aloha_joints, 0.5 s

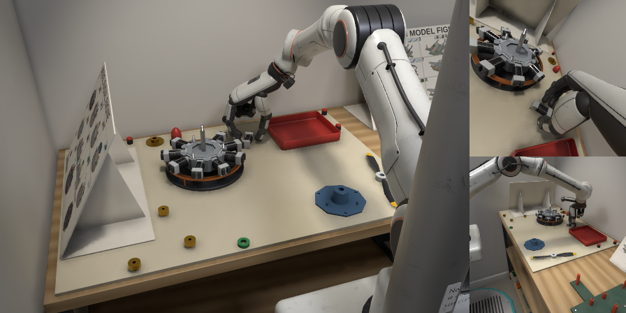R joints 9 54 60 23 69 -109, 800 22 36, 0 0 -100, 48 88 0, 39, tips 22 36 177, 34 97 178, 9 97 178, -14 57 94, -30 56 85. Torso joints 508. Base. Camera -248 370 628, 82 -24 -52, -29 -96 -2
[0.152, 0.951, 1.044, 0.394, 1.207, -1.909, 0.29, 0.022, 0.036, 0.177, 0.034, 0.097, 0.178, 0.009, 0.097, 0.178, -0.014, 0.057, 0.094, -0.030, 0.056, 0.085, 0.508, 0.000, 0.000, 0.000]

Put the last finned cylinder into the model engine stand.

[0.152, 0.954, 1.048, 0.399, 1.199, -1.912, 0.15, 0.022, 0.048, 0.177, 0.034, 0.086, 0.178, 0.009, 0.085, 0.178, -0.014, 0.057, 0.093, -0.030, 0.055, 0.085, 0.508, 0.000, 0.000, 0.000]
